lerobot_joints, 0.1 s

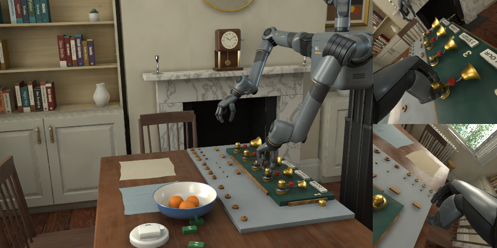R joints 77 91 -124 119 8 -26 102, 505 -322 181, -1 0 -100, 100 4 -1, 31, tips 17 23 123, 26 71 125, 6 71 124, -13 40 67. L joints 83 62 -140 100 30 19 31, 463 205 88, 1 0 -100, -16 99 0, 18, tips 17 -29 123, 25 -62 125, 6 -63 124, -14 -43 57. Torso joints 764. Base. Camera 1011 1602 654, -14 -96 -24, -99 15 -3
{"right_j1.pos": 77.3, "right_j2.pos": 90.9, "right_j3.pos": -124.3, "right_j4.pos": 118.6, "right_j5.pos": 7.5, "right_j6.pos": -26.4, "right_j7.pos": 102.1, "right_grip.pos": 32, "right_thumb_x.pos": 17.1, "right_thumb_y.pos": 23.2, "right_thumb_z.pos": 123.3, "right_index_x.pos": 25.7, "right_index_y.pos": 70.8, "right_index_z.pos": 124.6, "right_middle_x.pos": 5.6, "right_middle_y.pos": 70.7, "right_middle_z.pos": 124.4, "right_ring_x.pos": -13.1, "right_ring_y.pos": 40.3, "right_ring_z.pos": 66.8, "left_j1.pos": 82.6, "left_j2.pos": 62.3, "left_j3.pos": -139.7, "left_j4.pos": 99.9, "left_j5.pos": 30.0, "left_j6.pos": 19.2, "left_j7.pos": 30.8, "left_grip.pos": 18, "left_thumb_x.pos": 16.7, "left_thumb_y.pos": -28.6, "left_thumb_z.pos": 123.2, "left_index_x.pos": 24.9, "left_index_y.pos": -62.1, "left_index_z.pos": 124.9, "left_middle_x.pos": 5.6, "left_middle_y.pos": -63.3, "left_middle_z.pos": 124.2, "left_ring_x.pos": -13.6, "left_ring_y.pos": -43.0, "left_ring_z.pos": 56.7, "t1.pos": 764.4, "forward.pos": 0.0, "left.pos": 0.0, "turn_left.pos": 0.0}

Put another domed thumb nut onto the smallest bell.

{"right_j1.pos": 77.7, "right_j2.pos": 91.3, "right_j3.pos": -124.5, "right_j4.pos": 118.9, "right_j5.pos": 7.9, "right_j6.pos": -26.3, "right_j7.pos": 101.6, "right_grip.pos": 32, "right_thumb_x.pos": 17.0, "right_thumb_y.pos": 22.9, "right_thumb_z.pos": 123.3, "right_index_x.pos": 25.7, "right_index_y.pos": 71.1, "right_index_z.pos": 124.4, "right_middle_x.pos": 5.6, "right_middle_y.pos": 70.6, "right_middle_z.pos": 124.5, "right_ring_x.pos": -13.2, "right_ring_y.pos": 40.2, "right_ring_z.pos": 66.6, "left_j1.pos": 85.0, "left_j2.pos": 55.2, "left_j3.pos": -143.4, "left_j4.pos": 88.4, "left_j5.pos": 11.3, "left_j6.pos": 35.9, "left_j7.pos": 35.8, "left_grip.pos": 3, "left_thumb_x.pos": 20.3, "left_thumb_y.pos": -53.4, "left_thumb_z.pos": 114.3, "left_index_x.pos": 23.9, "left_index_y.pos": -49.4, "left_index_z.pos": 120.6, "left_middle_x.pos": 5.6, "left_middle_y.pos": -52.2, "left_middle_z.pos": 119.3, "left_ring_x.pos": -13.5, "left_ring_y.pos": -43.0, "left_ring_z.pos": 56.8, "t1.pos": 762.1, "forward.pos": 0.0, "left.pos": 0.0, "turn_left.pos": 0.0}
